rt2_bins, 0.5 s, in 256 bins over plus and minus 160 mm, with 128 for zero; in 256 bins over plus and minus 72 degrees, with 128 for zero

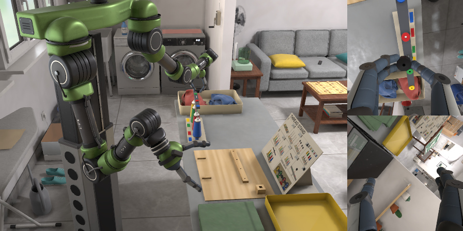R 540 -168 1293, 62 61 -50, -20 73 65, 126, tips 0 -75 146, 12 74 147, -12 74 147. L 66 828 1108, 0 0 -100, -96 -29 0, 23, tips 0 20 144, 12 -20 146, -12 -21 146. Base. Camera 904 -1007 1932, -43 78 -45, 88 48 0

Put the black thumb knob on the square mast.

0 128 128 128 128 128 128 0 128 128 128 128 128 128 128 128 128 122 132 123 128 128 130 238 128 128 128 128 128 128 128 128 128 128 128 128
